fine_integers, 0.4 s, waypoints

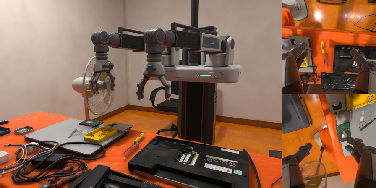R 608 -266 185, -1 0 -100, 98 -21 -1, 85, tips 0 -52 145, 12 51 147, -12 51 147. L 624 18 172, 3 -2 -100, -2 100 -2, 110, tips 0 64 146, 12 -62 147, -12 -62 147. Camera 1336 378 346, -84 -50 -20, -50 86 -3
60847,-26622,18538,-24382,-19736,175,8524,0,-5176,14544,1151,5059,14666,-1151,5058,14666,62436,1766,17199,-343,31141,-260,10956,0,6441,14554,1151,-6225,14701,-1151,-6226,14706

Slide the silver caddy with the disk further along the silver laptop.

63541,-21004,16428,-28861,-12274,137,8608,0,-5187,14510,1151,5133,14660,-1151,5132,14660,59850,11306,18020,-351,31264,-184,10999,0,6427,14543,1151,-6242,14692,-1151,-6240,14697
